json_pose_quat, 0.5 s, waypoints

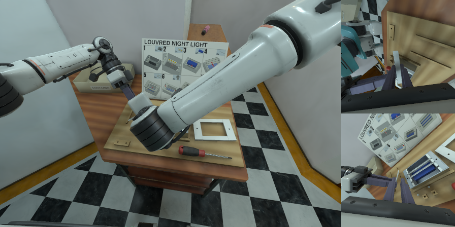R 466 102 949, 73 23 -64, -43 -58 -70, 18. L 497 147 912, -41 -50 -76, 81 19 -56, 17. Base. Head 4 48. Camera 149 5 1299, 67 4 -74, 6 -100 0
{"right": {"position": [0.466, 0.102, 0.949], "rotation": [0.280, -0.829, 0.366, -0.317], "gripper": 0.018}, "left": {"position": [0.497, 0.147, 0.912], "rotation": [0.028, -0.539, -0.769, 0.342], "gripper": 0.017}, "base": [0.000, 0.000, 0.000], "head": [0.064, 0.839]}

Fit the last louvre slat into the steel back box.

{"right": {"position": [0.466, 0.101, 0.948]}, "left": {"position": [0.481, 0.141, 0.917], "rotation": [0.031, -0.483, -0.784, 0.389], "gripper": 0.011}}
